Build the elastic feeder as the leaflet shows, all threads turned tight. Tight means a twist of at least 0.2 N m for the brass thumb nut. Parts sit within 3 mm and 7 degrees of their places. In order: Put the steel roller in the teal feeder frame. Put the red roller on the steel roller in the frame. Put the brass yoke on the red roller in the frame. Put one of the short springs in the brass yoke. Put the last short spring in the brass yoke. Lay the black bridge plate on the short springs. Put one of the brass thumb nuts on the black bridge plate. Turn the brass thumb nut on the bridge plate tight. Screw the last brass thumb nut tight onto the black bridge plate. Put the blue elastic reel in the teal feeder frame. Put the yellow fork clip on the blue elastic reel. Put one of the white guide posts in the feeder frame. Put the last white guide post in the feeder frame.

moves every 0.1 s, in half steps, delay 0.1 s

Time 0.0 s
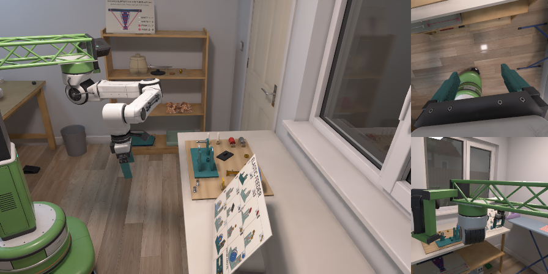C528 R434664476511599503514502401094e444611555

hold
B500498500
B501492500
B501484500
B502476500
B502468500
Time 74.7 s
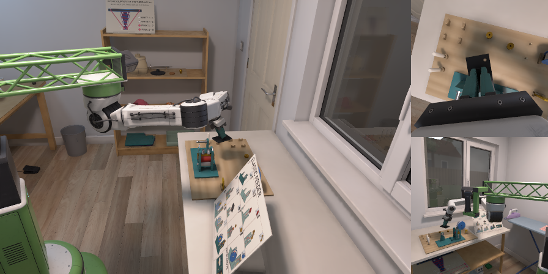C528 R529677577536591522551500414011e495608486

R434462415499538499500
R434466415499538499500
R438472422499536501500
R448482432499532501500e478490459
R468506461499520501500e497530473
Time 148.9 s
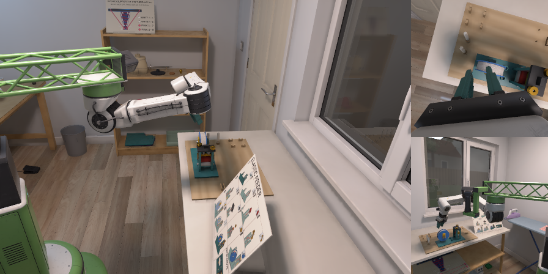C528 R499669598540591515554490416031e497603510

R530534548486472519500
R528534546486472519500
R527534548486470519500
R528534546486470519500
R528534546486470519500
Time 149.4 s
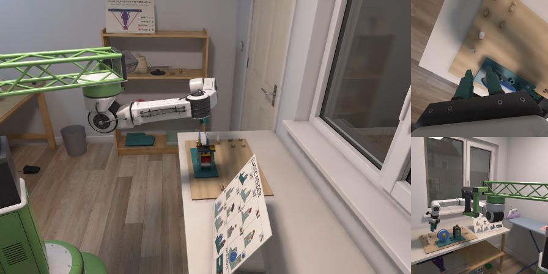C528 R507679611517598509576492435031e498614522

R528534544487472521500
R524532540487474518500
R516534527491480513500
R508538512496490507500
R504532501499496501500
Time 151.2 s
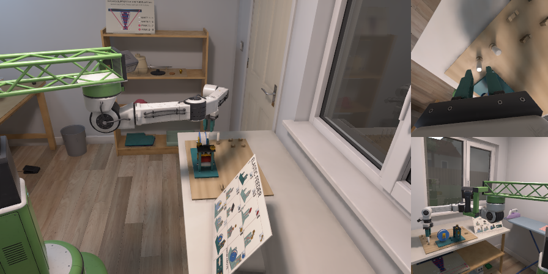C528 R513692620500600500589500455031e494626540

R500542500
R500530500
R500516500
hold
hold
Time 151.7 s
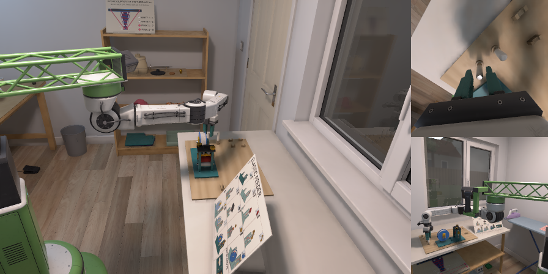C528 R513701621500600500589500455031e494630541

R500500500500500500477
hold
hold
hold
hold
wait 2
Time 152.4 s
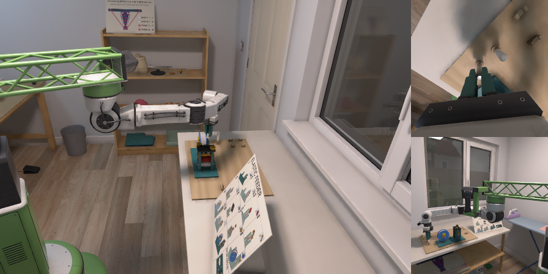C528 R513701621500600500589500455014e494630541

hold
R499478499
R499456499
R500440500500498500500
R500430500500496500500
R500414500500492500500
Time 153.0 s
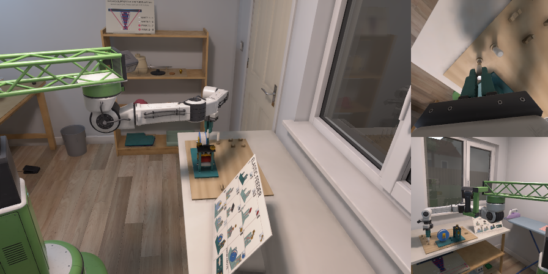C528 R513693621500600500589500455014e494626541

R500398497500490500500
R499392489500486500500
R500398473500484500500
R499418443499480501500
R499442416499476501500
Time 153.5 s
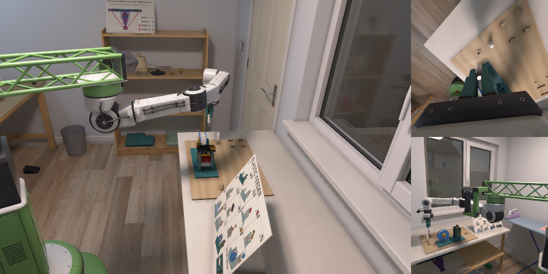C528 R513667618501600500594500465014e495612537

R501468399500476500500
R500490394500478500500
R500502391499478501500
R499510390499476501500e503514394
R500524391499476501500
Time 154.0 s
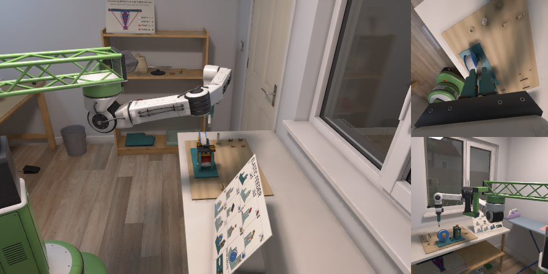C528 R513660592501600500599499486014e498607511

R501538399499478501500
R500562425499480501500
R498584451500482500500
R500594476500484500500
R501586490500490500500
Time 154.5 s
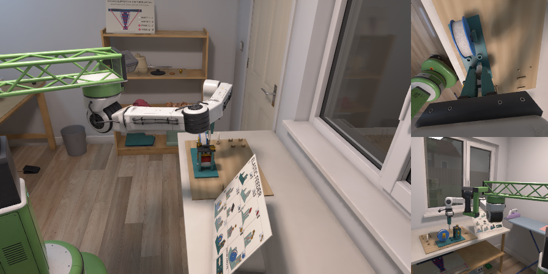C528 R513673570500600500600500506014e497616489

R500568500500494500500
R500546500
R500526500
R500512500
R500504500
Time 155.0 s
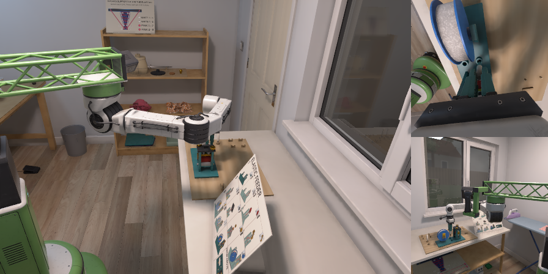C528 R513690569500600500599500511014e497625488

hold
R500500500
hold
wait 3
R499508501
R497516503500498500500
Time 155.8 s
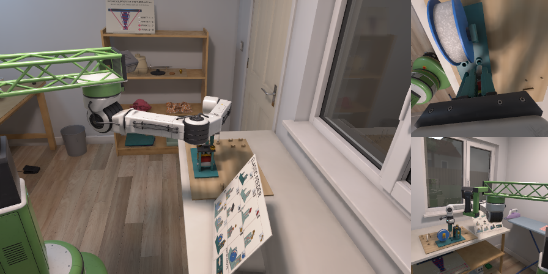C528 R513690569500600500599500511014e497625488

R497520503
R499516501
R500516500
R500516500
R500516500
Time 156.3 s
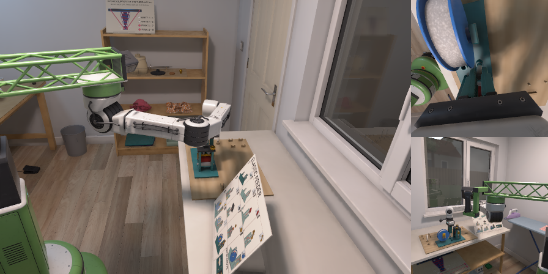C528 R513695569500600500599500512014e497628489

R500514500
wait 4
R500500500500500500510
R500500500500500500507
hold
hold
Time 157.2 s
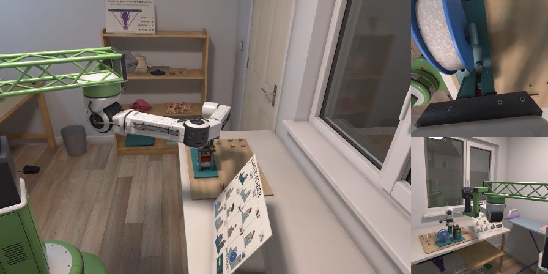C528 R513697569500600500599500512014e497629489

hold
R499500499
R499488499
R500466500501504499500
R501442501504510496500
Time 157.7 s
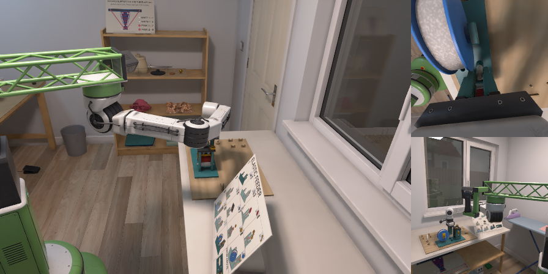C528 R512697569500600500599500512021e497629489

R501428501508520494500
R502426507511528491500
R505436512513532488500
R507454522513532488500e498482496
R508470531513532488500e502496507
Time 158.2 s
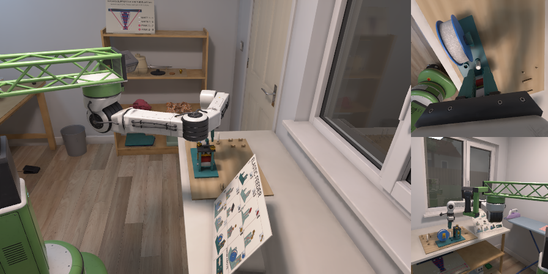C528 R513680571508599507599492492021e496620485

R510482540513532488500e504494517
R511492545513532488500e506494524
R513500546513532488500
R513502549513534488500
R513506549515534486500
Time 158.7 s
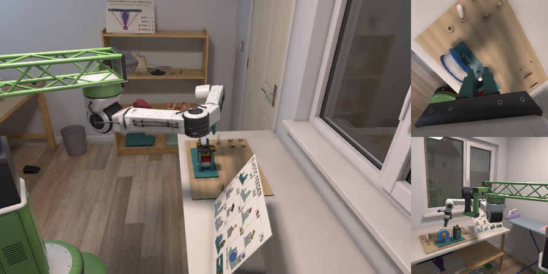C528 R516675581522596514591485462021e497618490

R512504550515532486500
R510504549513532488500
R511504547513532488500
R511504547515534486510
R513502549516534488500
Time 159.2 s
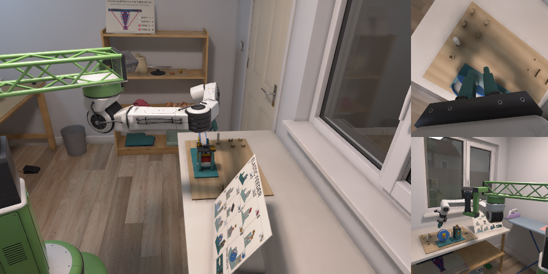C528 R520677594538591517573482434021e499619502

R513502549515532489500
R513504546513532488500
R511504545513534488500
R510504546513532488500
R511504545513532488500
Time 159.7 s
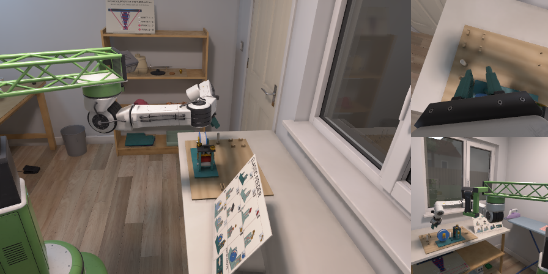C528 R523678607553584514547485413031e499620517

R511504545515534486500
R511506545515534486500
R510508543513532488500
R509516535513530488500
R506526524511528488500
